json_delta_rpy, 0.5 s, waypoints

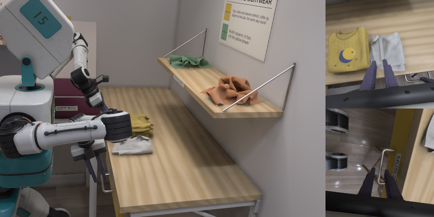R 319 -53 750, 31 0 -95, 95 -1 31, 27. L 395 127 914, 57 0 -82, 0 -100 0, 20. Base. Camera 218 -1171 1504, 27 89 -36, 96 -26 9

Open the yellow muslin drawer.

{"right": {"position": {"x": 13.2, "y": -0.4, "z": -39.4}, "rotation": {"roll": 0.1, "pitch": 0.0, "yaw": -0.1}}, "left": {"position": {"x": 0.2, "y": -0.1, "z": -0.2}, "rotation": {"roll": 0.1, "pitch": 0.0, "yaw": 0.0}}, "base": {"forward": -0.1, "left": 0.0, "turn_left": 0.0}}
